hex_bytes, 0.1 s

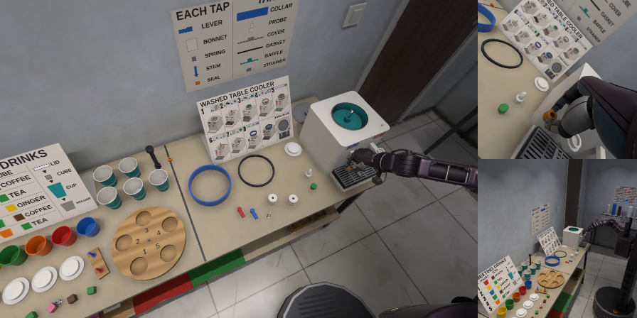R 431 783 464, -6 99 9, -52 -10 85, 6, tips 13 25 104, 14 50 106, 6 38 53, -9 36 47, -18 35 43. Base. Camera 988, 2 85 53, 100 -2 0

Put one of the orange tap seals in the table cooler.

6B47F37C17FD7F678EFFF800800800800800800800800800800800800800800800800800800
